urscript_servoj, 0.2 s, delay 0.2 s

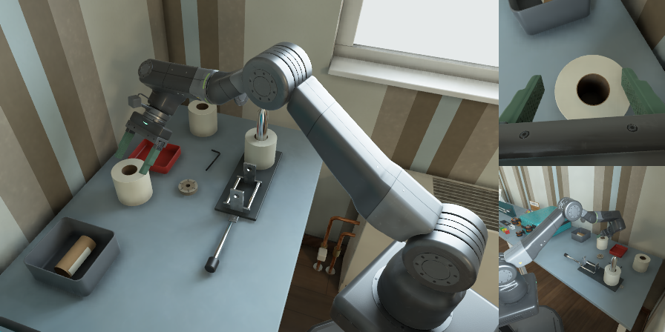R joints -13 68 33 48 81 81, 740 276 886, -13 72 -68, 98 21 4, 84. Torso joints 414. Camera 15 536 1530, 54 -51 -67, -66 -75 4
servoj([-0.2221, 1.1827, 0.5736, 0.8340, 1.4138, 1.4083])
rq_move(61)
set_torso([0.414])

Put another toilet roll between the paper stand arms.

servoj([-0.1297, 1.2403, 0.4974, 0.9628, 1.5087, 1.4057])
